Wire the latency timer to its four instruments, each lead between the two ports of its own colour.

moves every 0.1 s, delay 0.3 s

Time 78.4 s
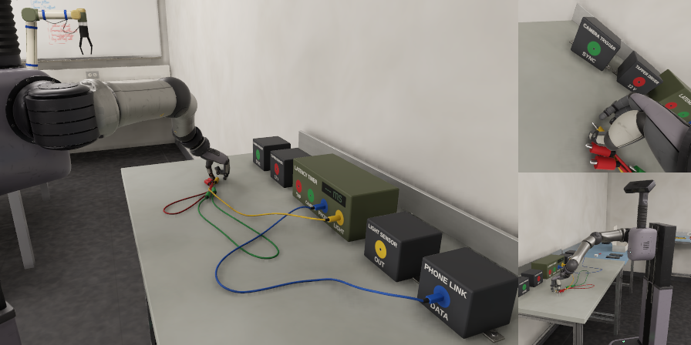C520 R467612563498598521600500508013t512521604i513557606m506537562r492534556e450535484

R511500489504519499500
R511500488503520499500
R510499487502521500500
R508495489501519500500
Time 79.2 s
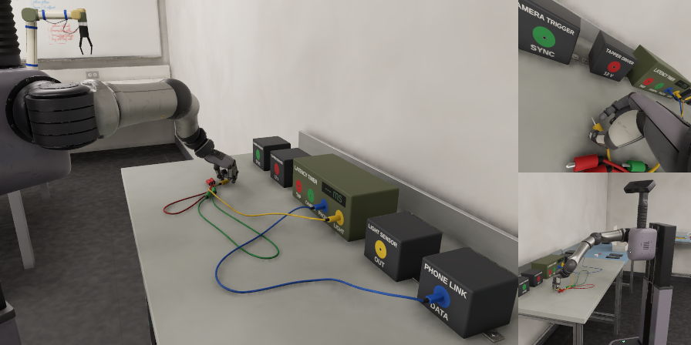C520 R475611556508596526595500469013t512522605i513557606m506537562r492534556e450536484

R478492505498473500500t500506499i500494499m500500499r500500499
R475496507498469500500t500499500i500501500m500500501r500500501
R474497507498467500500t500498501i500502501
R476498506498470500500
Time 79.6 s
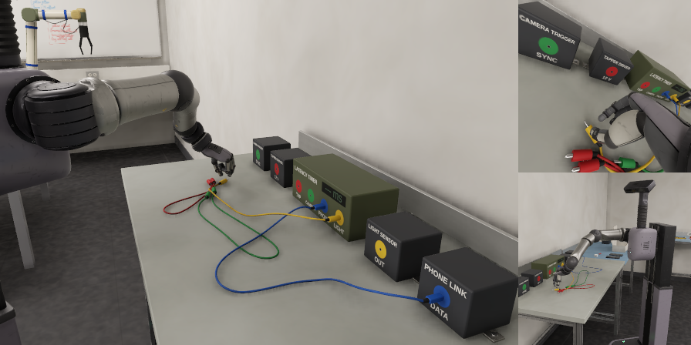C520 R471606557504596526599500484006t513526604i513553605m506536562r492534555e453530482

R481498505499476500500
R487499503499483500500t500499500i499501500
R493499502
hold
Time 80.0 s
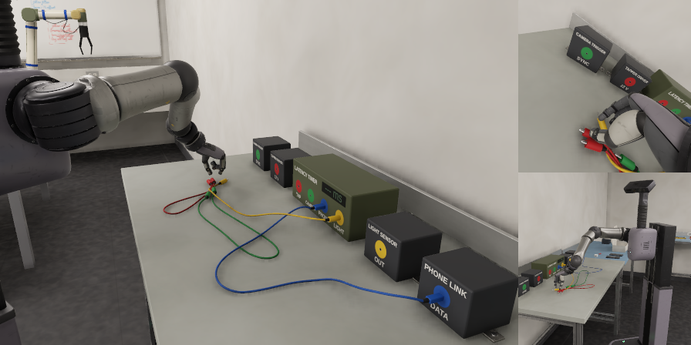C520 R463606559496597524599500517009t513524605i513555606m506536562r492534556e455526481

R498499500
hold
hold
hold
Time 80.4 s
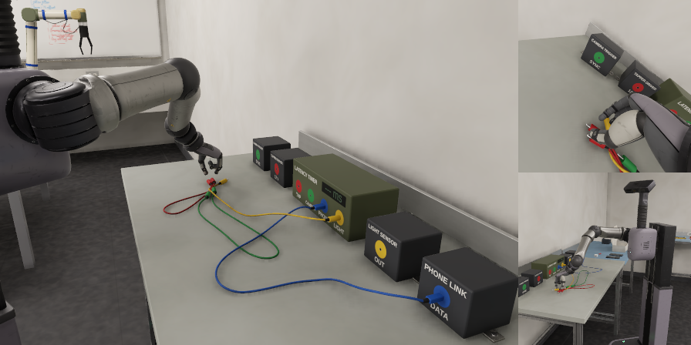C520 R461606560494597523597500525010t513524605i512556606m506536562r492534556e456525480

R500502505500499500500
R500506510501497500500
R500509512
R500512511500497500500
R500512507500498500500
R500512502
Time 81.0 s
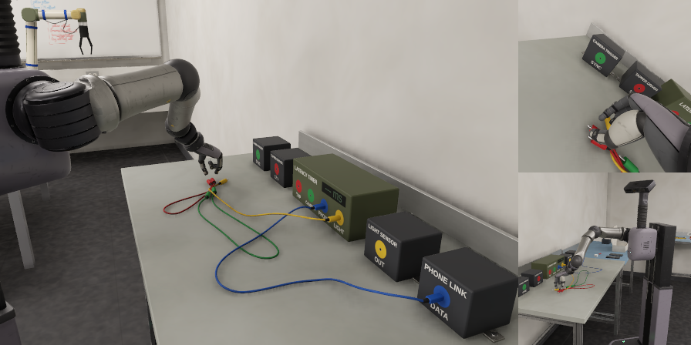C520 R461607562493597523596500527010t513524605i512556606m506536562r492534556e455528481

R501508497
R502505493
R504502492500502500500
R506500493500505500500
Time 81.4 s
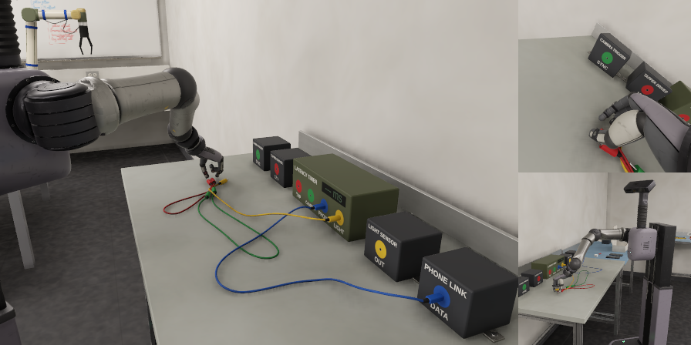C520 R461611564493597523596500529010t513524605i512556606m506536562r492534556e453531482

R507500495500510500500
R508499497500513500500
R508499497500514500500
R508499496500514500500i500499500
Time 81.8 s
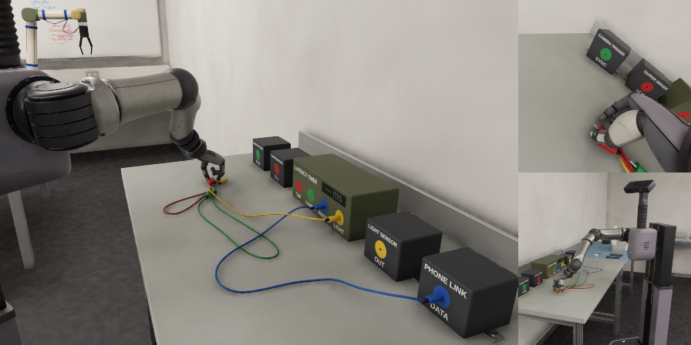C520 R463612562494597524597500526010t513524605i512556606m506536562r492534556e454531481

R504499494500512500500
R501499492500509499500
R499499493i500501500
Ri500501500
